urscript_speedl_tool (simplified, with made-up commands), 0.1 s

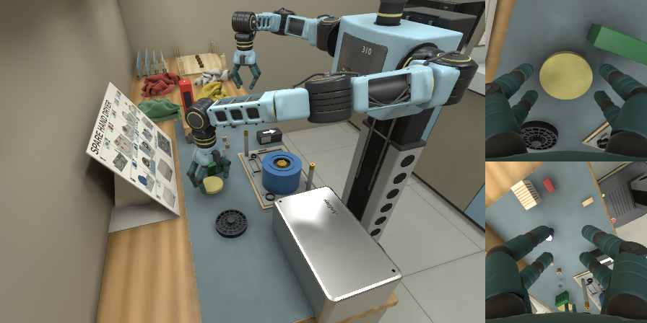R 1 398 1006, 1 100 0, 97 -1 -25, 34, tips 19 -25 130, 19 25 131, -19 25 131, -19 -25 131. L -113 531 594, 0 100 0, 70 0 71, 72, tips 19 44 131, 19 -44 131, -19 -44 131, -19 44 131. Base. Camera 1440, -2 62 79, 100 3 0

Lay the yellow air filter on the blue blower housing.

right: speedl(in_tool([0.000, 0.000, 0.000, 0.00, 0.00, 0.00]), a=5)
right: rq_move(177)
right: set_thumb([0.000, 0.000, 0.000])
right: set_index([0.000, 0.000, 0.000])
right: set_middle([0.000, 0.000, 0.000])
right: set_ring([0.000, 0.000, 0.000])
left: speedl(in_tool([0.002, -0.003, 0.039, 0.00, 0.00, 0.00]), a=5)
left: rq_move(89)
left: set_thumb([0.000, 0.000, 0.000])
left: set_index([0.000, 0.000, 0.000])
left: set_middle([0.000, 0.000, 0.000])
left: set_ring([0.000, 0.000, 0.000])
set_base([0.000, 0.000, 0.00])
